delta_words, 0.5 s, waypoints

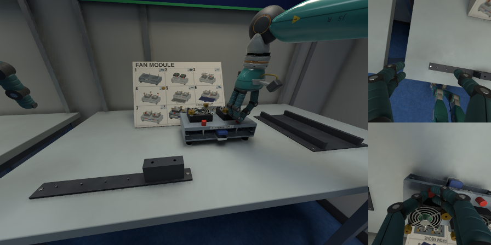R 186 151 377, -2 99 11, -92 3 -39, 4, tips 0 -11 145, 12 9 146, -12 11 147. L -323 54 187, -6 96 28, 97 -1 25, 98, tips 0 58 146, 12 -57 147, -12 -57 146. Base. Head 3 25. Camera 250, 0 42 91, 100 0 0

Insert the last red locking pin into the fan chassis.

R down 6 tipaway 0 close 4t500512495i500492497m500490496 L right 0 open 1t500501500i500499500m500499500 B500500500 E499500
